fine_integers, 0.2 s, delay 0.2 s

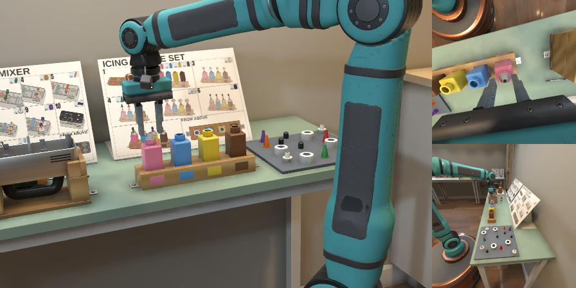R 547 107 141, 0 0 -100, 39 92 0, 33. Camera -494 848 506, 70 -64 -31, -68 -73 -4
54663,10726,14057,-6191,-30795,44,3348

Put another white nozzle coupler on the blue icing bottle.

50164,2215,17132,-6197,-30810,51,3348
